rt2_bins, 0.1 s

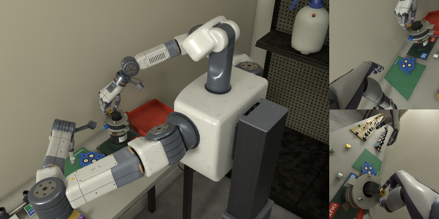R 603 -31 176, 17 -4 -98, 20 98 0, 15, tips 15 26 124, 15 68 125, 6 43 74, -10 40 66, -22 39 59. L 520 263 190, 0 0 -100, -91 41 0, 96, tips 15 12 123, 21 -106 124, 4 -106 125, -13 -107 122, -28 -104 102. Base. Camera -473 859 1227, 52 -60 -61, -76 -65 -1

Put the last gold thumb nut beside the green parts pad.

0 125 125 128 128 128 128 214 128 128 128 128 128 128 128 128 128 128 128 128 128 128 128 128 128 128 128 128 128 0 128 128 128 128 128 128 128 128 128 128 128 128 128 128 128 128 128 128
